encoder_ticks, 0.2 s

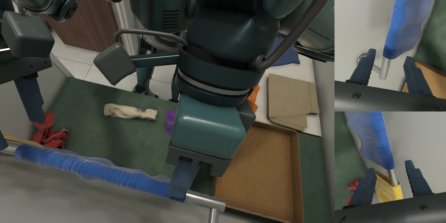R joints 105 -12 -37 45 37 -105 -61, 607 32 1316, 58 10 -81, 80 14 59, 47. L joints 127 40 -92 81 87 -94 -42, 565 259 1309, 57 11 -81, -80 -14 -58, 46. Torso joints 413. Base. Camera 577 235 1530, -34 -11 -93, -41 91 5
3239,1912,1632,2562,2464,855,1359,47,3497,2508,1004,2965,3039,979,1572,46,413,0,0,2048

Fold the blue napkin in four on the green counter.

3238,1913,1632,2565,2463,855,1360,47,3497,2511,1004,2969,3038,979,1574,46,413,0,0,2048
